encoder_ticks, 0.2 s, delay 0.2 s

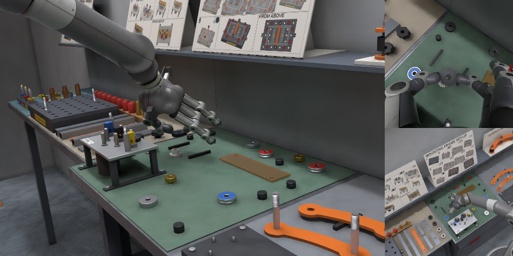R joints 3 17 -4 105 11 30 48, 718 -34 70, 56 6 -83, 22 -97 7, 32, tips 0 -30 158, 30 100 174, 0 25 161, -30 98 174. Torso joints 593. Base. Camera -133 -751 388, 76 60 -27, 60 -80 -9
2078,2243,2005,3242,2177,2386,2596,32,0,-30,158,30,100,174,0,25,161,-30,98,174,593,0,0,2048

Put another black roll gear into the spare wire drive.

2175,2134,2078,3280,2231,2565,2305,17,0,-20,154,30,95,176,0,9,153,-30,95,175,593,0,0,2048
